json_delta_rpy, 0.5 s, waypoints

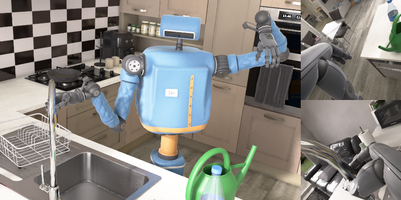R 333 -655 345, 82 -47 -32, -50 -87 1, 9, tips 17 32 123, 24 55 123, 6 60 123, -14 61 120. L 340 322 565, 0 0 -100, -100 0 0, 96, tips 17 13 122, 29 -106 123, 6 -107 125, -18 -107 121. Camera 1851 -603 935, -91 23 -34, 22 97 7

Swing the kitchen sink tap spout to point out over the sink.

{"right": {"position": {"x": 14.8, "y": 85.6, "z": -0.2}, "rotation": {"roll": -1.0, "pitch": -2.6, "yaw": -9.8}, "grip": 0.00, "thumb": {"thumb_x": 4.4, "thumb_y": 35.6, "thumb_z": -17.4}, "index": {"index_x": -2.0, "index_y": -18.6, "index_z": -9.0}, "middle": {"middle_x": 0.0, "middle_y": -8.2, "middle_z": -3.2}, "ring": {"ring_x": -0.1, "ring_y": -4.4, "ring_z": -1.0}}, "left": {"position": {"x": -0.9, "y": -0.4, "z": 0.3}, "rotation": {"roll": 0.0, "pitch": -0.1, "yaw": 0.0}}}
